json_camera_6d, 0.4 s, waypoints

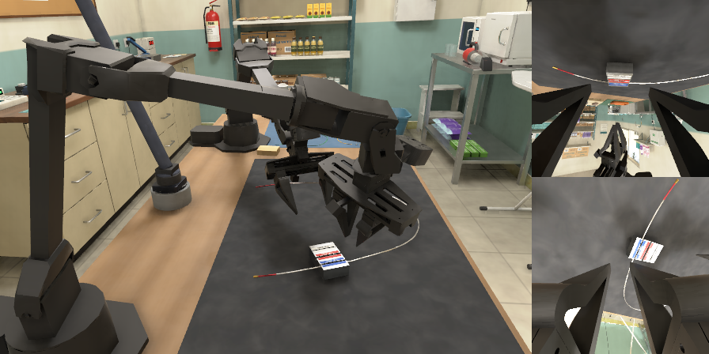R 137 88 559, 4 76 65, -59 -51 63, 22. L 94 58 749, 22 90 -38, 97 -15 20, 66. Camera 450, -4 -91 -42
{"right": {"position": [0.137, 0.088, 0.559], "rotation": [-0.809, 0.406, -0.425, -0.586, -0.513, 0.627], "gripper": 0.022}, "left": {"position": [0.094, 0.058, 0.749], "rotation": [-0.123, 0.410, 0.904, 0.968, -0.152, 0.200], "gripper": 0.066}}

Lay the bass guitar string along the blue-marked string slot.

{"right": {"position": [0.137, 0.088, 0.559], "rotation": [-0.809, 0.406, -0.425, -0.586, -0.513, 0.627], "gripper": 0.022}, "left": {"position": [0.090, 0.031, 0.753], "rotation": [-0.120, 0.418, 0.901, 0.968, -0.153, 0.200], "gripper": 0.066}}
